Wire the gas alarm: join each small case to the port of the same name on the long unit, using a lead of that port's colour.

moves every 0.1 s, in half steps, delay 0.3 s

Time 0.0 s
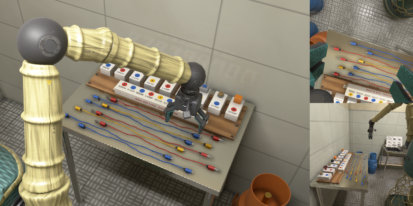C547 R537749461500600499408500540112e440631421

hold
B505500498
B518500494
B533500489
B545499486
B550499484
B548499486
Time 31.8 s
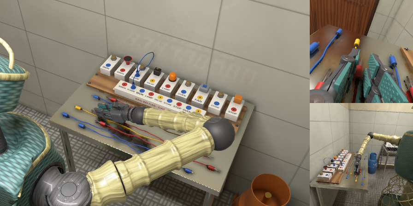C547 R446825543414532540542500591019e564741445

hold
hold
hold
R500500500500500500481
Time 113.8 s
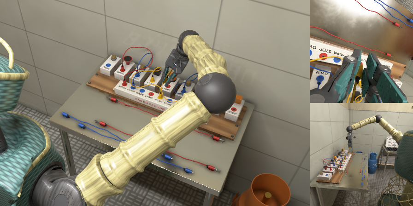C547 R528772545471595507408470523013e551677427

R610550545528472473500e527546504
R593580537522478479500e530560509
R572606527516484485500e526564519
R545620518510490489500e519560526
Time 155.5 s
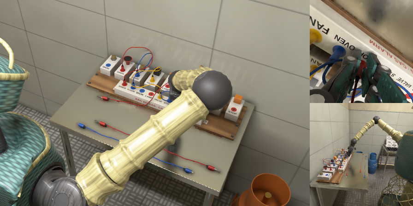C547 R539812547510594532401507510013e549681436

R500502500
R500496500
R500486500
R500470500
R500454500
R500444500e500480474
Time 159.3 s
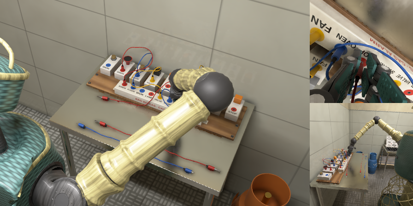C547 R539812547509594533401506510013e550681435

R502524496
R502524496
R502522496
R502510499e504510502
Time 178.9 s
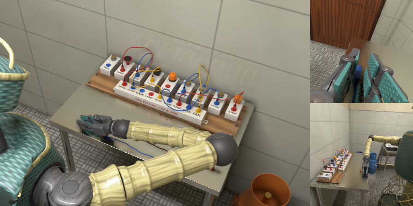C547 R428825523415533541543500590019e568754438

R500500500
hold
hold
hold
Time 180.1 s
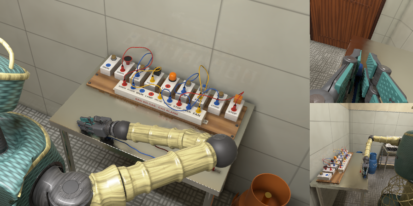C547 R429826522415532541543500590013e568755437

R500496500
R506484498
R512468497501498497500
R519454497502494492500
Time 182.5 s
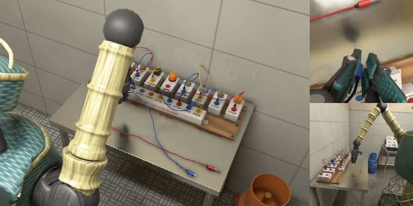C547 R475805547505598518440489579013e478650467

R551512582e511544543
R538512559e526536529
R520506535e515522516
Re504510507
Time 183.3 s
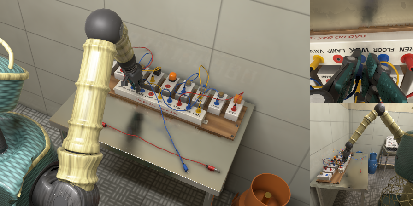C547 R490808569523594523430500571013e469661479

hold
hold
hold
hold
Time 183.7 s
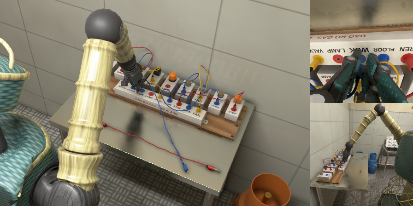C547 R491809569523594523430500571013e469661479

hold
R502502499
R503506498
R502506499
R500506500
R500508500
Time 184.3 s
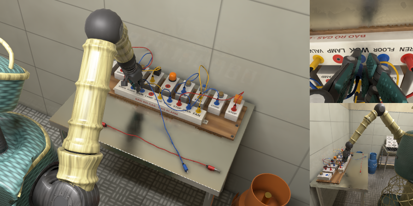C547 R491809569523594523430500571013e469661480

R500512500
R500510500
hold
hold
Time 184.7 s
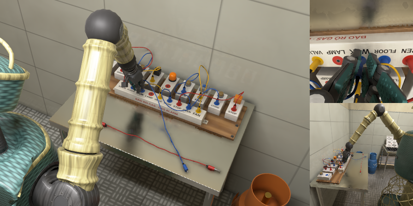C547 R491811569523594523430500571013e468662481

R501514497
R501528497
R501532497
R501528497497500499500
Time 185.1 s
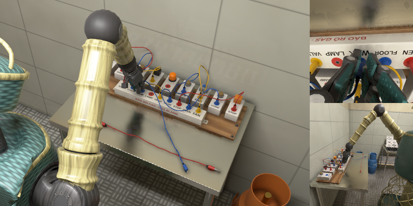C547 R491812569524594523430500571013e468663481

hold
R501522497
R501510497
R500498500
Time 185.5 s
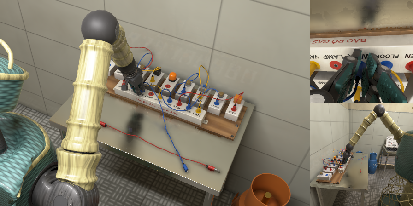C547 R491814569525594525430500571013e465664483

R500496500
hold
hold
R499496498500500500510
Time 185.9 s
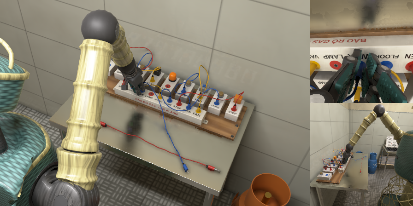C547 R491814569524594523430500571013e468664482

hold
hold
hold
R497492499
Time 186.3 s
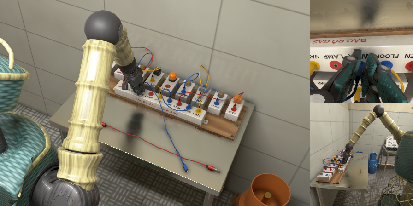C547 R491814569523595523430500571022e468664482

R494478494
R487450487500500500507
R480420480
R477398472497500499500e507434434
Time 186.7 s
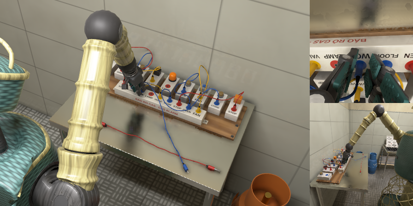C547 R491812569523595523430500571023e468662481

R478388462491496501500e526432423
R492396443483490504500e554440417
R514416419474486507500
R537446402465482508500
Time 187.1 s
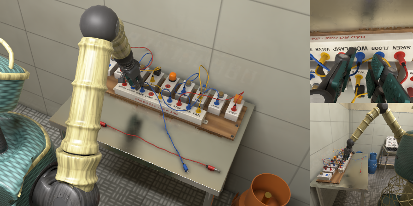C547 R487795564524595522429501571030e468649468

R554476396461478509500
R563500395456476509500
R566512400452474510500e597526477
R567520402449472509500e588536493
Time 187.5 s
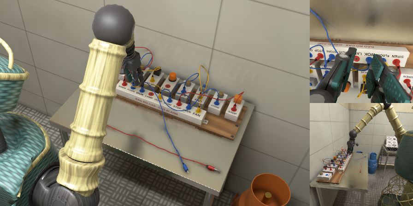C547 R493779544517599502420512559030e487642452

R569524405447472510500e573540505
R569524408447472510500e556542513
R567526411446472509500e546544520
R567526411446470509500e539544527
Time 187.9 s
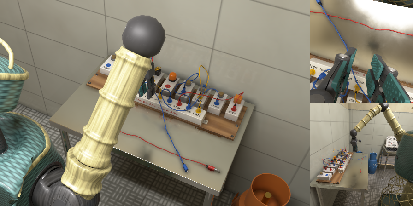C547 R505781525513596475410522538030e505648448

R567526411444470510500e531542530
R567528409446470509500e526544533
R567530409448472508500e523544532
R567536409449472509500e522546534
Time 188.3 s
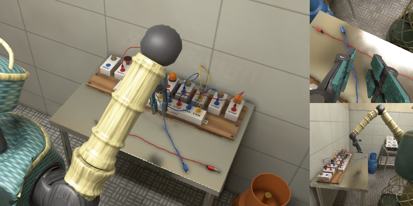C547 R519786506515581444403524509030e514656452

R565546410452472510500e521552536
R559562419455474508500e522564545
R549582432458478506500e521580558
R537598450466480506500e516594568
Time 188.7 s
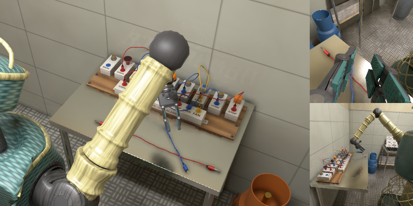C547 R535794485525555420403513478030e519666458

R522606471474484505500e510598567
R512590485484490501500e507586555
R504562495
R501532497
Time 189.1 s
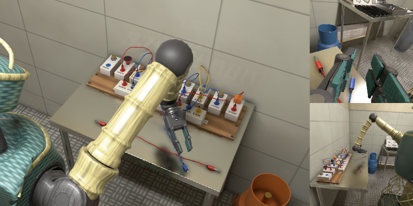C547 R543810474534537413407502464030e523684471

R499512498
hold
hold
R497502499500500500489
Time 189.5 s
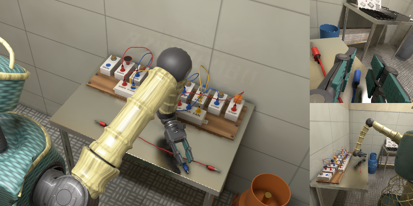C547 R544822473537532413408500461030e524692475

R497506499
R499510498
R500510500
R500510500
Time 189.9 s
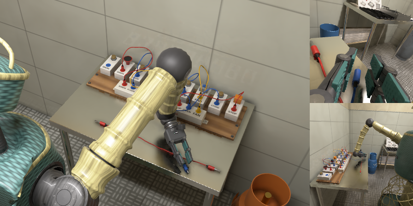C547 R544823473537532413408500461019e524693476

R500510500
R499512498
R499512498
R500510500
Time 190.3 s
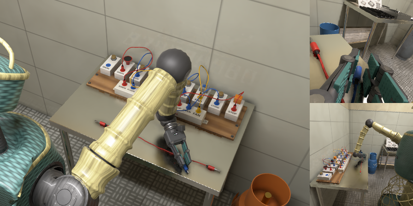C547 R544825473537532413408500461019e524695477

R500500500
hold
hold
hold
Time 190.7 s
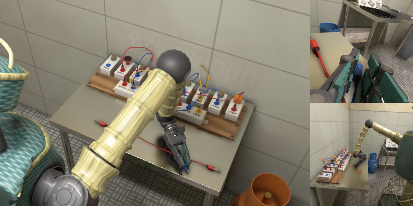C547 R544826473537532413408500461019e524696478

hold
hold
R500500500500500500481
hold
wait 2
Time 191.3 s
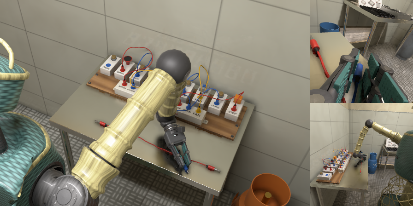C547 R544826473537532413408500461019e524696477

hold
R497488502
R494472506
R489442517504500502500
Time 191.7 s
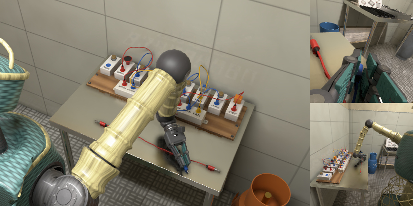C547 R544826473537532413408500461013e524696477

R481414526508502502500e486424464
R466400539514504503500e483416456
R450402552518506502500e476416456
R433414565523506502500e470426465
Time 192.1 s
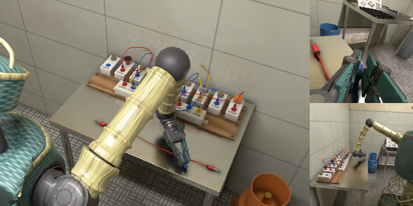C547 R543818475536534413408500461013e521685473

R418428572525508503500e467438471
R410444575528508506500e467450479
R406458575530508506500e470460484
R401466579535510506500e471464485
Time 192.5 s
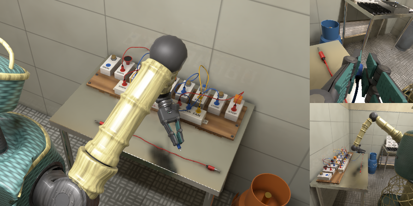C547 R530798487533548419406504465013e515669465

R398470578538510507500e472466487
R398474578538510507500e475470488
R398474578539510508500e475472488
R402476580540512507500e474476489
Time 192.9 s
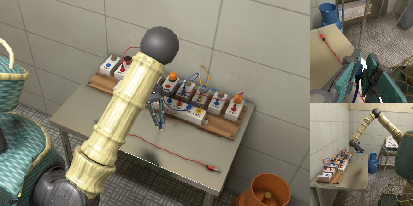C547 R510789504526567431404508472013e508661462

R405478585540512507500e473478491
R412482595542510506500e474486500
R420486604543510508500
R432490611542510509500
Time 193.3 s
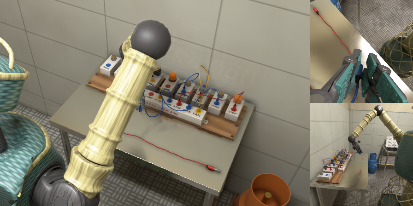C547 R489783520518585450402511482013e501655460

R439494616540510507500
R445498621540510507500e474510526
R450500625540510507500e476516530
R459502627539510505500e472520535
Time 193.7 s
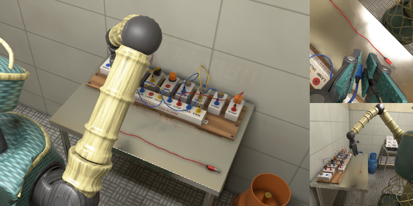C547 R473780543511596476401510492013e495654463

R461504628537508505500e468524540
R461504628534508504500e465530545
R460504629534508504500e461534547
R461510628531506504500
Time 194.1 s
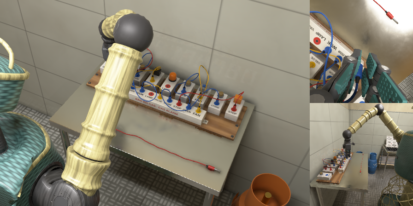C547 R462780569506600502400506502013e489659471

R462520625527504504500
R466548613521504503500
R471580595516504502500
R482602564510502501500
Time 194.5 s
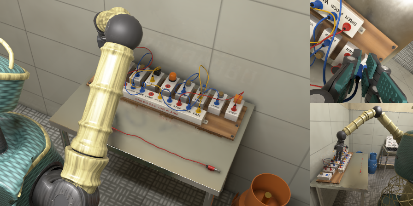C547 R454781596504597523400502507013e480668483

R492608536e483572547
R498588516e492554532
R501562504e491534520
R500532500502500499500e498516508
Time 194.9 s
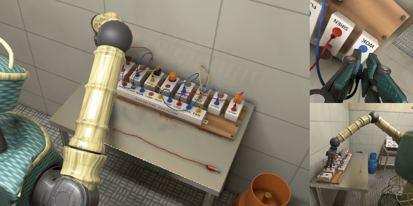C547 R448798613503595531400500510013e474684495

hold
hold
hold
R500504500
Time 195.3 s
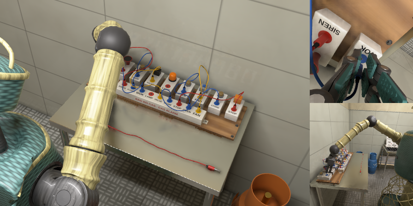C547 R448809614503595532400500510013e473689498

R498508501
R498512501
R500514500
hold
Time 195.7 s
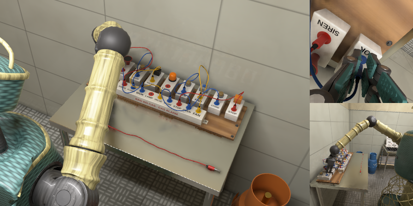C547 R448810614503595532400500510013e473690498

R502504499500500500500
hold
hold
R502516499
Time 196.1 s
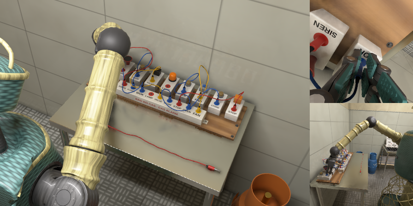C547 R448812614503595533400499509013e473690498

R502530499
R503534498
R503532498
hold
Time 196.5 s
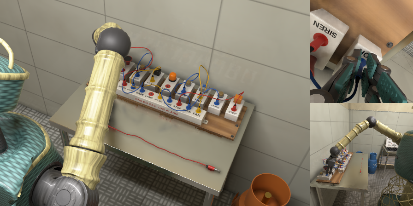C547 R448813614502594533400499509013e473691499

R503524498
R502512499
R500500500
R500498500
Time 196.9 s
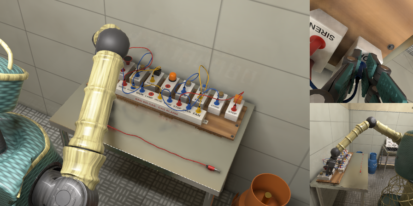C547 R448814614502594535400499509013e472691499

hold
R502498499
hold
R502498499500500500510
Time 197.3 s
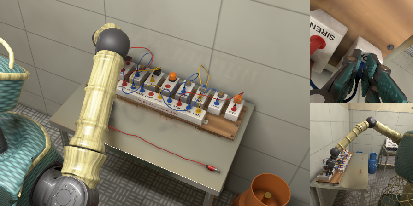C547 R448814614502595532400499509013e472692499

hold
hold
hold
R499498498
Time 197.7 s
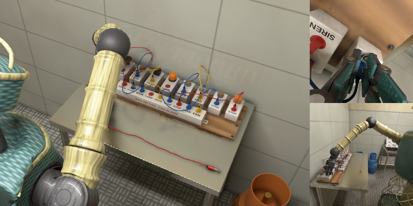C547 R448814614502595533400499509023e473692499

R498484494
R500462488500500500507
R497428478
R496402464498502501500e515428457
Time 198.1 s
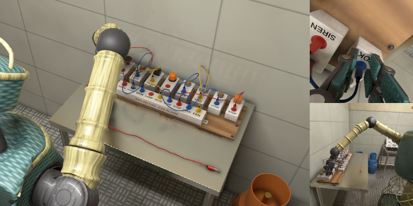C547 R448813614502595532400499509023e473690498

R496384453495508508500e532424446
R496384443490516518500
R496404424484526530500
R496430405477534539500
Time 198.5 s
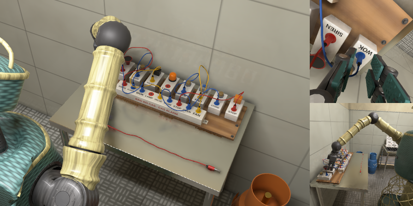C547 R447794607501595531401498512030e476676490

R496460395475540545500
R498484394472544549500
R503504398469544551500e617510448
R503514402470546553500e625526450
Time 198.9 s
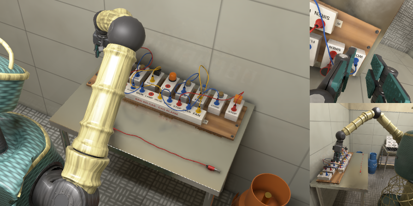C547 R446778588483596520410477537030e490665476

R506520406470546553500e625536447
R505522409470546553500e623548444
R506522410470546553500
R509526411470548553500
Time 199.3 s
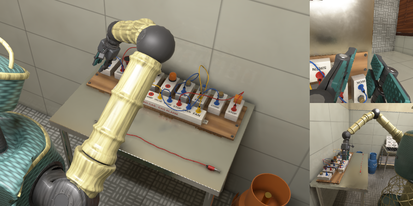C547 R447780567454588512440460570030e514668464

R511528410470548553500
R512534409472546552500
R513548413473544551500
R513564418472544549500
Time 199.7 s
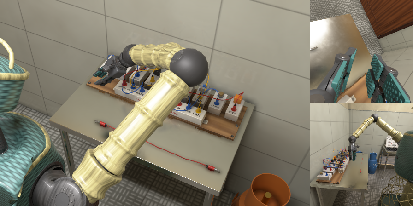C547 R449784548429568516485463592030e540680450

R512586430474542548500e597646432
R512602445478538543500e573646450
R509610466481530534500e550636470
R507606481485522524500e530618488
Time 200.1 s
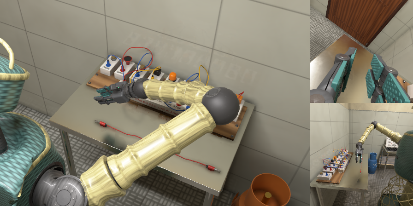C547 R451797531416545531526483595030e563706434

R503580493493512514500e514580500
R501552497
R497524499
hold
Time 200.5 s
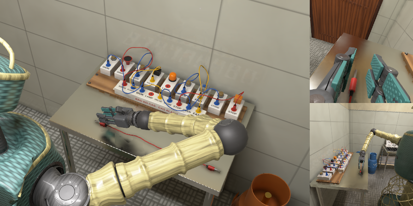C547 R453818526415532541543500590030e570730430

hold
hold
R500502500500500500489
R501504502500498500500
R501508502
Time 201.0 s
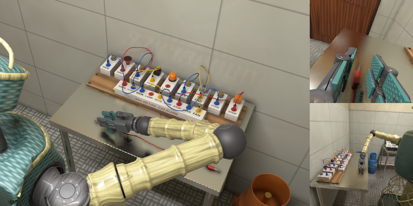C547 R453821526415532541543500590030e570733431

R501510502499498498500
R500512500
R500512500
R500512500
